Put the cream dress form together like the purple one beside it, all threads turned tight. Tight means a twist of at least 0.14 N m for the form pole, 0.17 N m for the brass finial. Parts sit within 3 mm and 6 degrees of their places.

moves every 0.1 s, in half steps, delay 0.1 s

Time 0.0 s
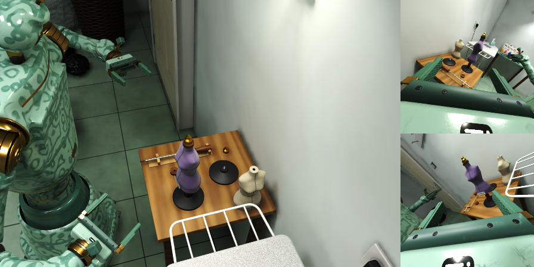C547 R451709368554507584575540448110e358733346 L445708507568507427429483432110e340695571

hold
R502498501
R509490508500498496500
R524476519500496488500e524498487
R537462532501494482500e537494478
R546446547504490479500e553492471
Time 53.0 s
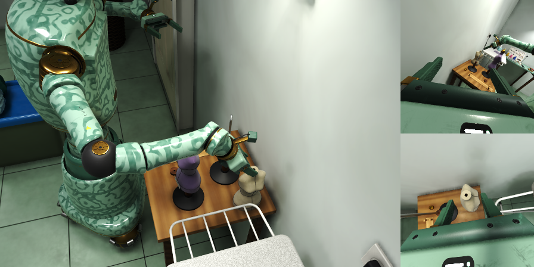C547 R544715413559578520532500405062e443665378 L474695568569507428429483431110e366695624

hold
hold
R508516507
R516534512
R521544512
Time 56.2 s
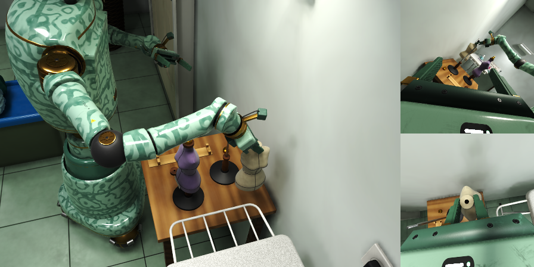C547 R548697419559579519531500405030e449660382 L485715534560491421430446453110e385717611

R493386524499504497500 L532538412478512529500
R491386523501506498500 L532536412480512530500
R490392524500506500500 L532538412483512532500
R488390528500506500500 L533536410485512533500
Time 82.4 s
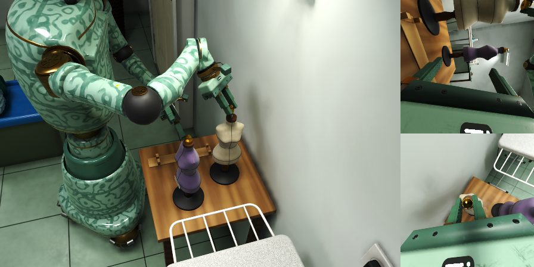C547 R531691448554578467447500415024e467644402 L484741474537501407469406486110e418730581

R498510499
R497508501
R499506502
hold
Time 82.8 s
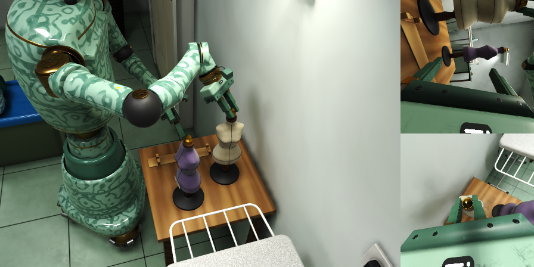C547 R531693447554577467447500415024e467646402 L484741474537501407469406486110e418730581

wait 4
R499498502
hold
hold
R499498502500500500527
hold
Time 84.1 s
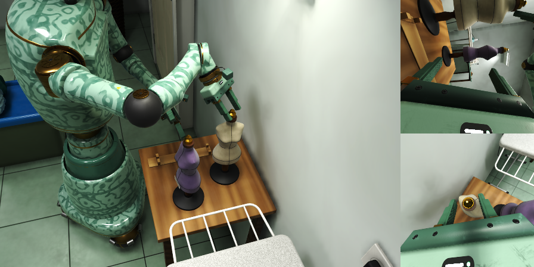C547 R531694447554577467447500415051e467646402 L484741474537501407469406486110e418730581

hold
R499482502499498502500
R497466501496494507500
R495462504489480522500
R491468506483464539500
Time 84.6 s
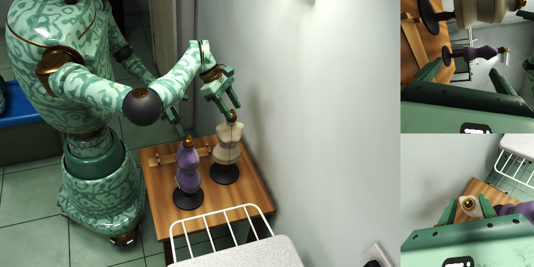C547 R531689447552579467451496413051e467643402 L484741474537501407469406486110e418730581

R489472510480450551500
R488478509480440556500
R489484507485432556500
R492490505490428555500
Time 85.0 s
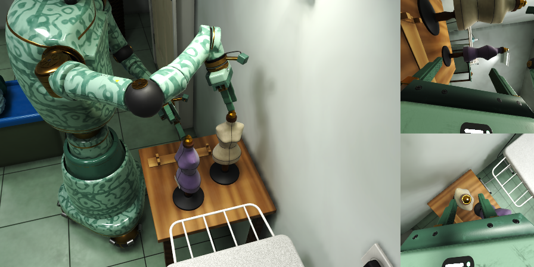C547 R529684449532590471494472404051e469640406 L484741475537501407469406486110e418730581

R495498501498424550500
R497502501504418544500
R500508496508414537500
R503512495512412533500
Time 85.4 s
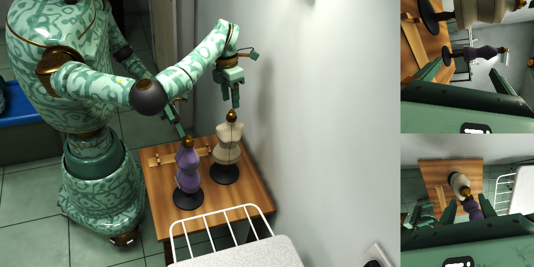C547 R528684449512598483557480420051e471645408 L484741474537501407469406486110e418730581

R506518494515416525500
R508524495516424517500
R505528496511444509500
R501530498507466504500
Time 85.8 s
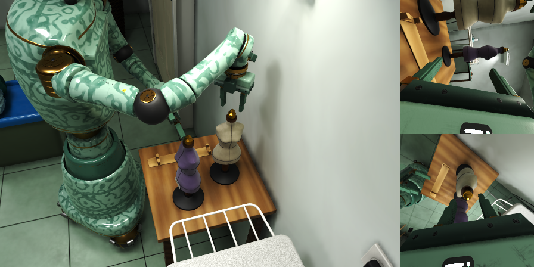C547 R530688448501600498594498465051e472654409 L484741474537501407469406486110e418730581

R500530500
R500530500
R500518500500500500500
hold
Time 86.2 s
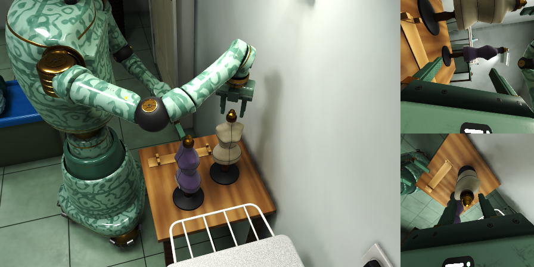C547 R530695448500600500597500475051e472658408 L484741475537501407469406486110e418730581

hold
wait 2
R497500501
R497500501500500500460
R498500499500500500460
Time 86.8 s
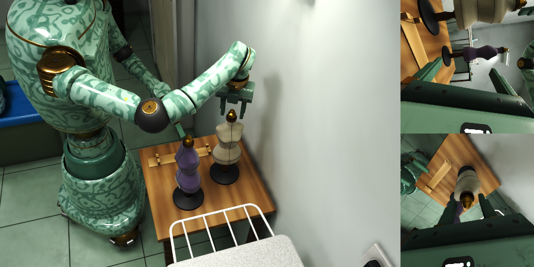C547 R530695448500600500597500475049e472658408 L484741474537501407469406486110e418730581

R498500499500500500460
R498498499500500500476
R498500499500508500500
R498500499500550500500
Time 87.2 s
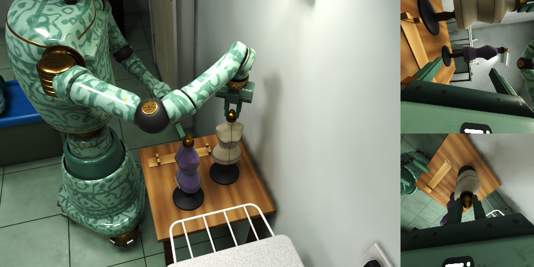C547 R530695448500600500597500474024e472658408 L484741475537501407469406486110e418730581

R498500499501594498500
R498502499499616497500
R498502499498620499500
R498504499500622500500
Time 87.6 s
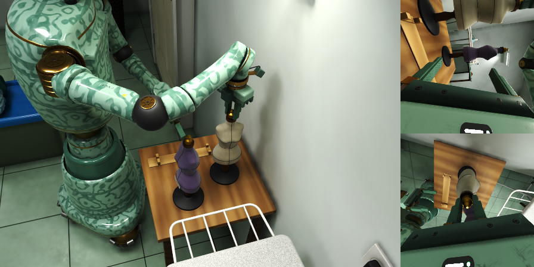C547 R530695448500600500549500413024e471653407 L484741475537501407469406486110e418730581

R498504499498620499500
R498504499498622499500
R498504499498622499500
R498504499498620499500
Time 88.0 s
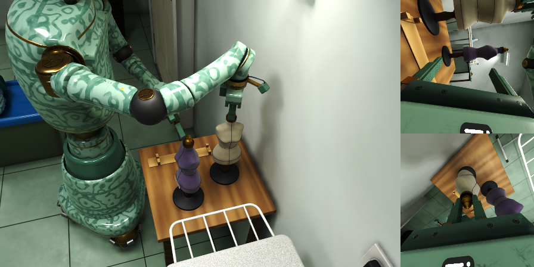C547 R530695448500600500472500404024e471649406 L484741475537501407469406486110e418730581

R498504499500620500500
R498504499500622500500e496468502
R498504499498620499500
R498504499498620499500
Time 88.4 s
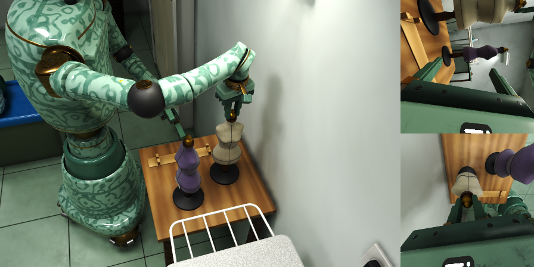C547 R530695448500600500404500472024e470641407 L484741475537501407469406486110e418730581

R498504499498622499500
R498504499500622500500
R498504499500620500500
R498504499498620499500e495468511
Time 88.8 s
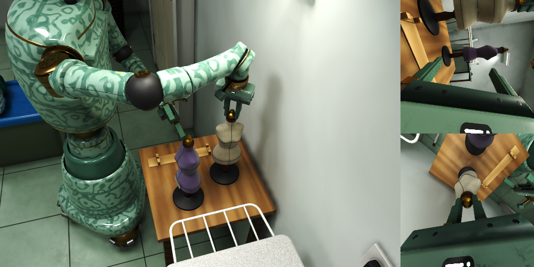C547 R530695448500600500418500558024e469636408 L484741475537501407469406486110e418730581

R498504499498620499500
R499504497498620499500e499482509
R499504497498620499500e499496502
R499504497498622499500e498500499
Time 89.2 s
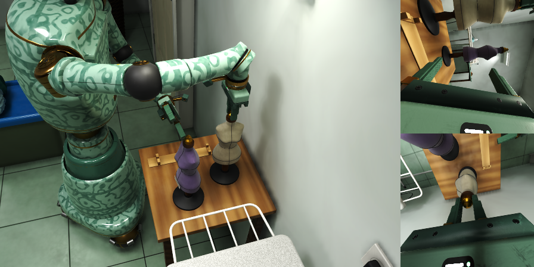C547 R530695448500600500494500600024e468631410 L484741475537501407469406486110e418730581

R499504497498620499500e503506499
R499504497498620499500e498500499
R499502497498620499500e500500500
R499502497498620499500e500500500
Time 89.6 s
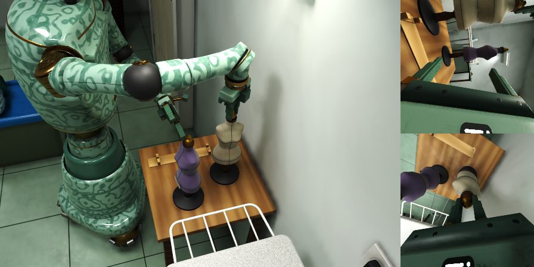C547 R530695448500600500575500567024e468631410 L484741475537501407469406486110e418730581

R499500497498612499512e500500500
R498500499498572499500
R498500499
hold
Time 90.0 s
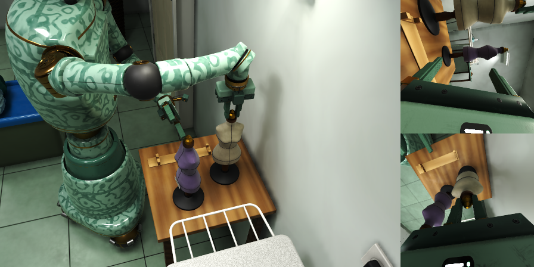C547 R530695448500600500598500518024e468631410 L484741475537501407469406486110e418730581

hold
hold
R499498502500500500500
hold
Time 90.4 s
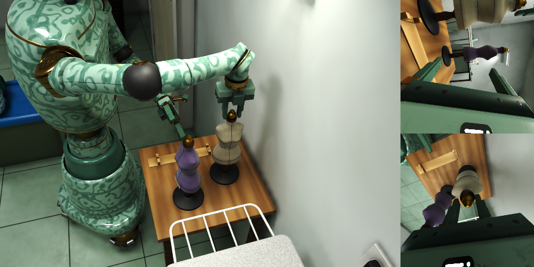C547 R529695448500600500598500518036e468631410 L484741474537501407469406486110e418730581

hold
R500498500500450500500
R499498502500400500500
R500500500501378503500
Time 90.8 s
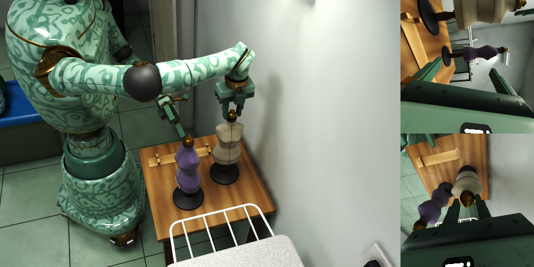C547 R530695448500600500586500551036e469633409 L484741475537501407469406486110e418730581

R500500500501378503500
R499500502500380500500
R499500502500380500500
R500500500500380500500
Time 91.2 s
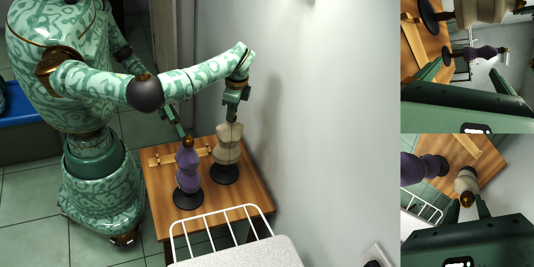C547 R530695448500600500512500599036e470640407 L484741474537501407469406486110e418730581

R499500502499380502500
R499498502499378502500
R499498502501378503500
R499500502502380501500
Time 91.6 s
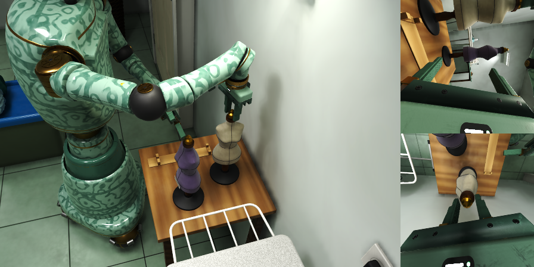C547 R530695448500600500430500571036e471646407 L484741475537501407469406486110e418730581

R499500502500382500500
R498500499500382500500
R499500502499380502500
R500500500499380502500
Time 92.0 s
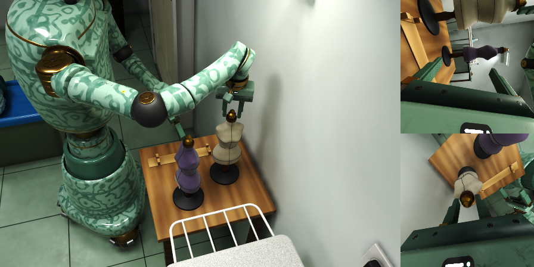C547 R530695448500600500400500491036e471653407 L484741474537501407469406486110e418730581

R499498502500378500500
R500498500500380500500
R500498500500380500500
R499500502499378502500
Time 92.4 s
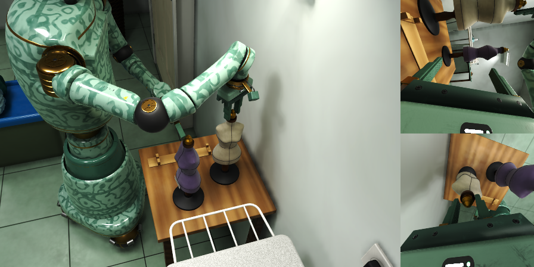C547 R530695448500600500446500416036e472658408 L484741474537501407469406486110e418730581

R499500502499380502500
R498500499500380500500
R498500499502390501464e501514503
R500500500500430500500
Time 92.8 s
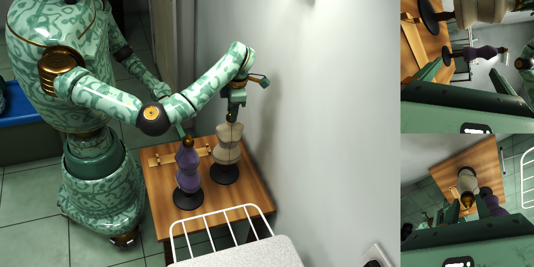C547 R530695448500600500530500405029e472663410 L484741474537501407469406486110e418730581

R499498502500474500500
hold
R499498502500508500500
R499500502500550500500
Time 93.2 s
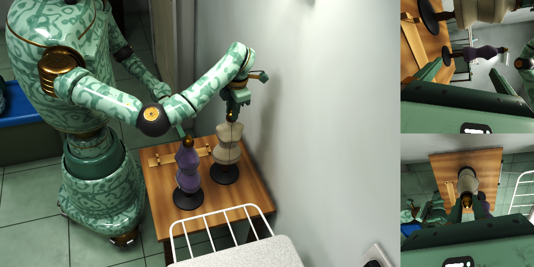C547 R530695448500600500540500408024e472664410 L484741474537501407469406486110e418730581

R499500502500596500500
R499502502500616500500
R497502501500620500500
R499502502499620497500
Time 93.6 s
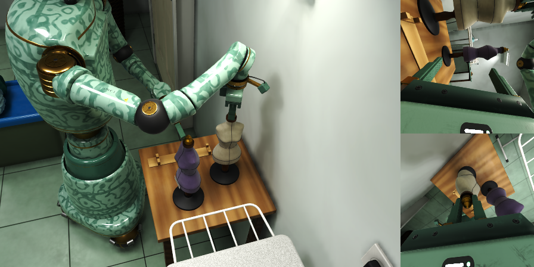C547 R530695448500600500462500407024e472657408 L484741474537501407469406486110e418730581

R499502502498622499500
R500502500500622500500
R498502499501620498500
R497502501501620498500
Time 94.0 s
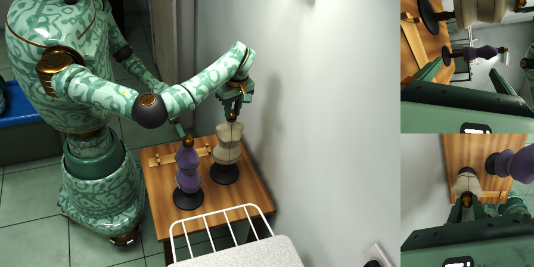C547 R530695448500600500404500472024e471651407 L484741474537501407469406486110e418730581

R499502502500620500500
R499502502500620500500
R499502502498620499500
R499502502498622499500
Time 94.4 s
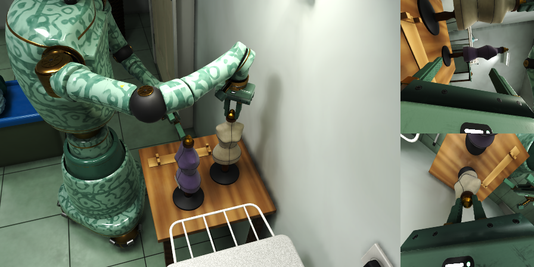C547 R530695448500600500419500558024e470645407 L484741474537501407469406486110e418730581

R499502502498620499500
R498504499499620497500
R498504499499620497500
R500502500500622500500
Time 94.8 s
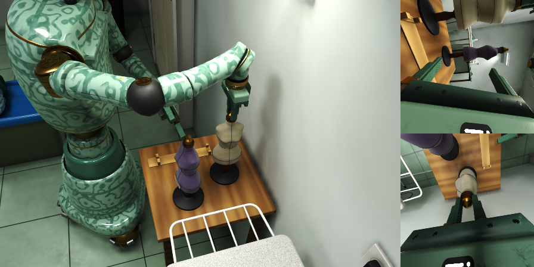C547 R530695448500600500495500600024e470639407 L484741475537501407469406486110e418730581

R500502500500620500500
R498502499498620499500
R498502499498622499500
R498502499498620499500
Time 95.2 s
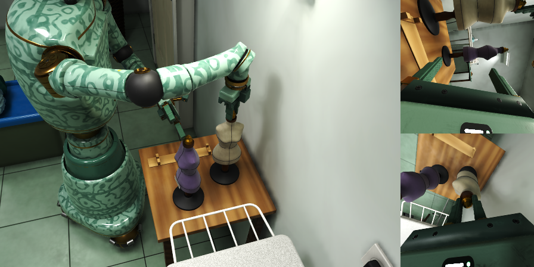C547 R530695448500600500575500567024e469634409 L484741475537501407469406486110e418730581

R498500499498612499513e495464516
R498500499498570499500
R500498500500526500500
R500498500500504500500
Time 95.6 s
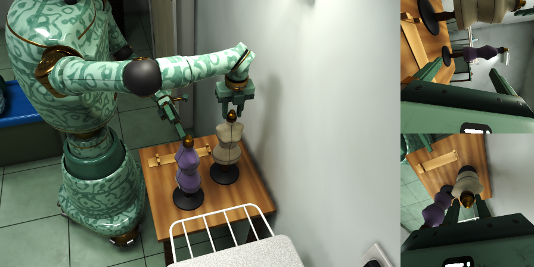C547 R530696448500600500598500518037e468629411 L484741475537501407469406486110e418730581

hold
hold
R499498502500450500500
R499498502502400501500
R498500499502380501500
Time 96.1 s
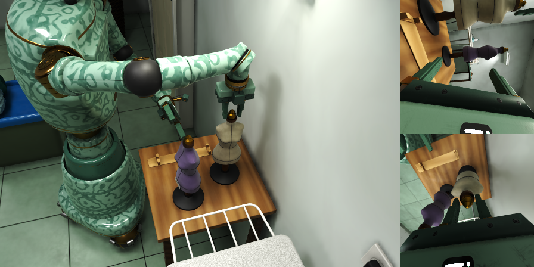C547 R530695448500600500591500542037e469632410 L484741475537501407469406486110e418730581

R500500500500378500500
R500498500500378500500
R500498500499380502500
R500500500499380502500
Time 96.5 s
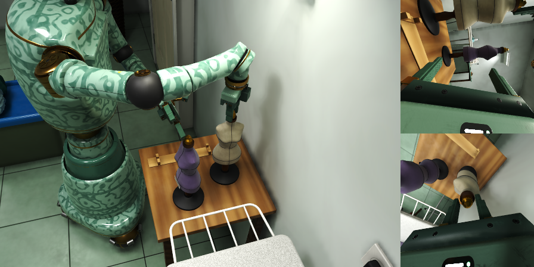C547 R530695448500600500524500597037e470638408 L484741474537501407469406486110e418730581

R500500500500378500500
R500498500502378501500
R500498500499378502500
R499500502499380502500
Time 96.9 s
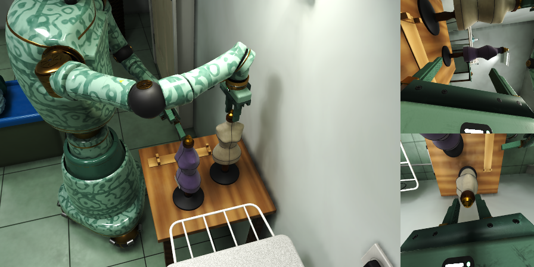C547 R530695448500600500439500579037e470645407 L484741474537501407469406486110e418730581

R499500502500380500500
R500500500500380500500
R498500499500380500500
R499500502499378502500
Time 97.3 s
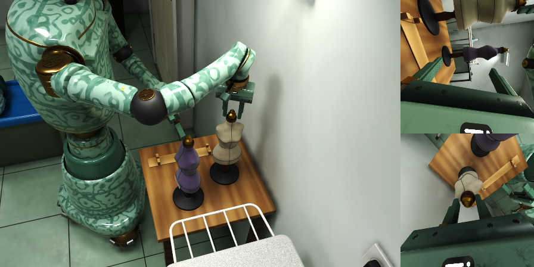C547 R530695448500600500400500501037e471651407 L484741474537501407469406486110e418730581

R499498502499380502500
R499498502499380502500
R498500499502380501500
R500500500502380501500
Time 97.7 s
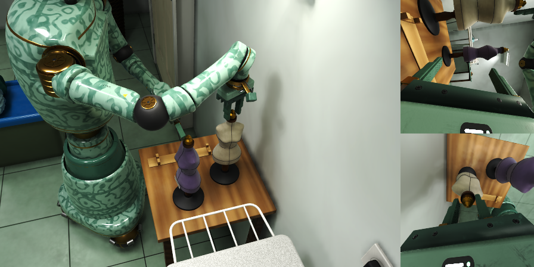C547 R530695448500600500437500422037e472657408 L484741475537501407469406486110e418730581

R499500502500382500500
R499498502500380500500
R499498502500388500463
R500500500500430500500
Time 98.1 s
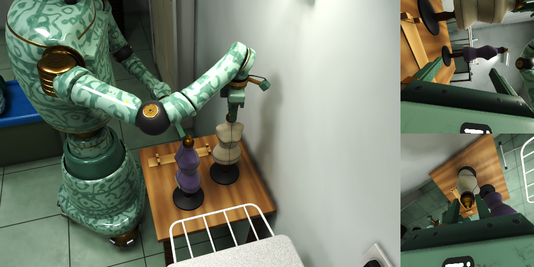C547 R530695448500600501521501402037e472663410 L484741475537501407469406486110e418730581

hold
R498500499500496500500
hold
hold
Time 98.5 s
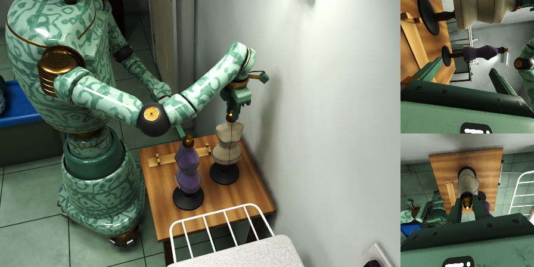C547 R530696448500600501541500409024e472664410 L484741474537501407469406486110e418730581

R499498502500510500500
R499500502500550500500
R497500501498594499500
R497502501498616499500
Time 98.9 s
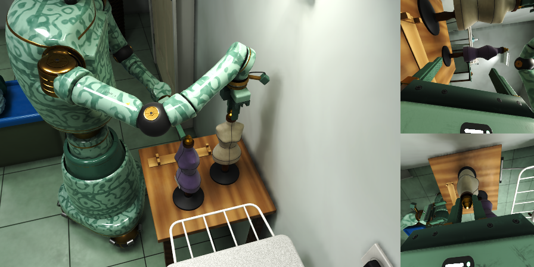C547 R530696448500600500517500401024e472661409 L484741474537501407469406486110e418730581

R498502499500620500500
R498502499500620500500
R499502502498620499500
R499502502498620499500
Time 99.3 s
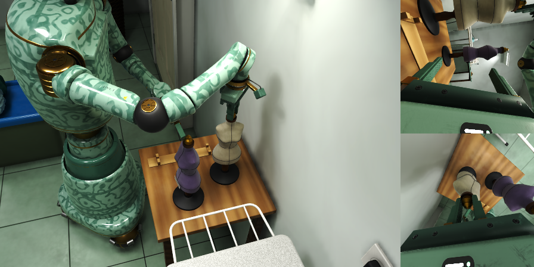C547 R530695448500600500434500425024e471654407 L484741474537501407469406486110e418730581

R499504502500622500500
R499504502501622498500
R499504502500620500500
R499504502500620500500
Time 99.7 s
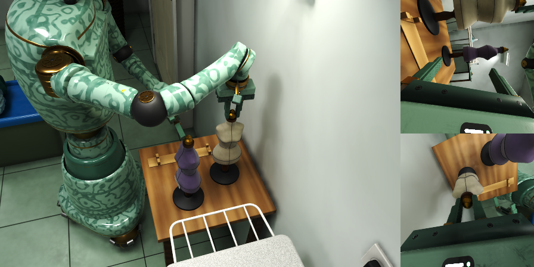C547 R530695448500600500400500495024e471650407 L483741474537501407469406486110e418730581

R501504503498620499500
R501504503498620499500
R502504501499620497500
R502504501499620497500
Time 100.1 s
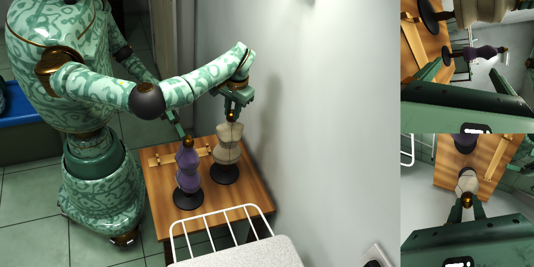C547 R530695448500600500442500582024e470642407 L483741474537501407469406486110e418730581

R500504500499620497500
R503504499499622497500
R503502499498620499500
R501504498498620499500
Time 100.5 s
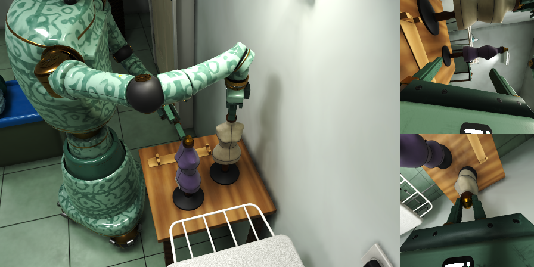C547 R529696448500600500517500599024e470638408 L483741475537501407469406486110e418730581

R501502498498622499500
R501502498498620499500
R502500497498612499513e495464516
R500500496498570499500
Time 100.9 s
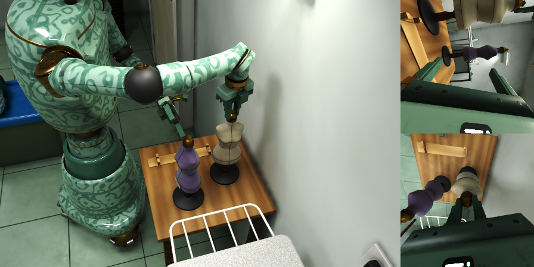C547 R530696448500600501592500539026e469630411 L484741475537501407469406486110e418730581

R500498500498526499500
hold
hold
hold
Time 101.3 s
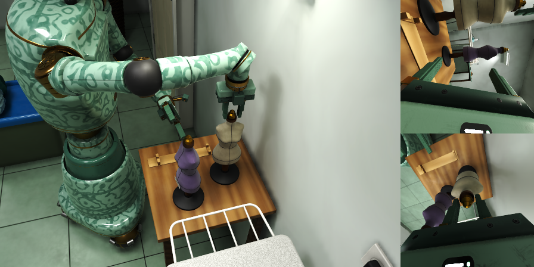C547 R530696448500600500598500518037e468629411 L484741474537501407469406486110e418730581

R500498500500448500500
R499498502502398501500
R498500499502380501500
R498500499500380500500
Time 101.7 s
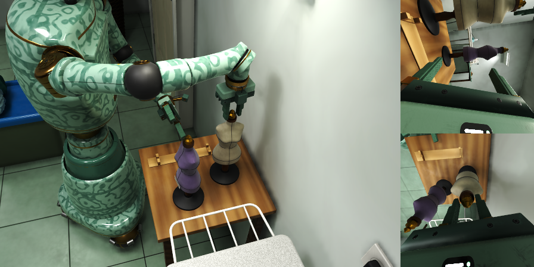C547 R530696448500600500579500561037e469634409 L484741474537501407469406486110e418730581

R497500501500378500500
R499500502499380502500
R499500502499380502500
R499500502500380500500
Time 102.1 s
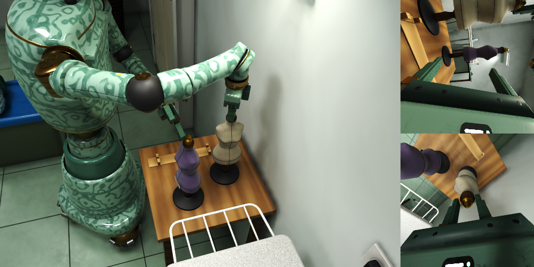C547 R530696448500600500501500600037e470640407 L484741474537501407469406486110e418730581

R499498502502380501500
R499498502499380502500
R499500502499380502500
R499500502500380500500
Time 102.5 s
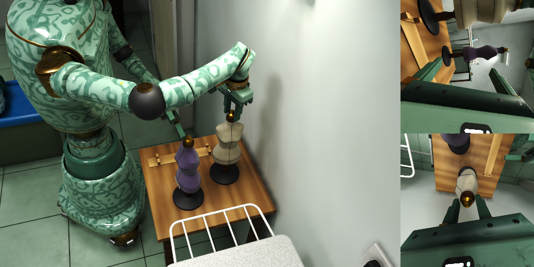C547 R530695448500600500423500563037e471647407 L484741474537501407469406486110e418730581

R498500499500380500500
R498500499499378502500
R500500500499378502500
R501500503502380501500
